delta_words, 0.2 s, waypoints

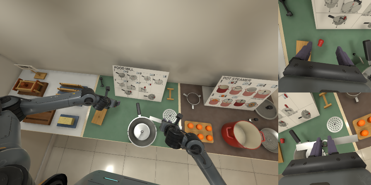R 173 706 75, 9 90 43, 95 6 -31, 22. L -194 784 235, 11 94 33, 94 0 -33, 80. Base. Camera 942, 0 93 36, 100 0 0

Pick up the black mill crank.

R left 46 near 44 ccw 10 tipright 1 close 22 L left 39 down 11 away 46 tipaway 1 ccw 10 B500500500
